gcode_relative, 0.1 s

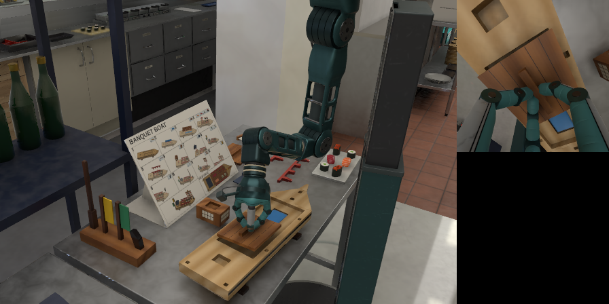R 200 292 105, 0 0 -100, 18 -98 0, 8, tips 0 -9 147, 16 9 151, -8 5 148. Base. Camera -16 1223 831, 26 -85 -46, -95 -31 2

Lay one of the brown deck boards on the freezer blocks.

G91 G1 X-0.2 Y0.0 Z-1.5 A-0.5 B-0.3 C-0.5 S0.0
